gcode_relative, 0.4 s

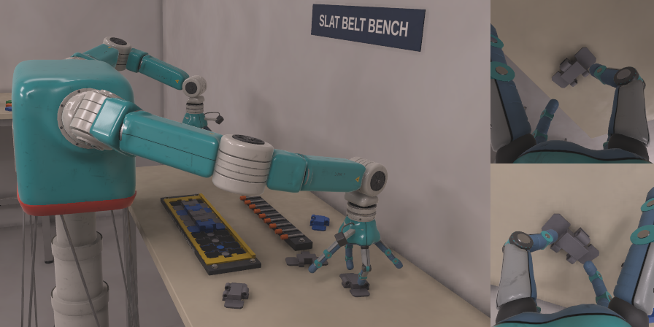R 531 -468 33, 0 0 -100, 21 98 0, 52, tips 0 -33 123, 96 0 109, 0 33 123, -96 0 109. L 433 415 80, 1 0 -100, 21 -98 0, 62, tips 0 38 123, 96 0 108, 0 -37 123, -97 0 108. Base. Camera -88 -1376 586, 35 89 -29, 93 -36 3

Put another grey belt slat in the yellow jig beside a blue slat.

T1 G91 G1 X-0.1 Y0.6 Z-13.8 A0.0 B0.0 C0.0 S37.3
T1 M100 (thumb) 0.0 6.6 0.0
T1 M100 (middle) 0.0 -5.9 0.0
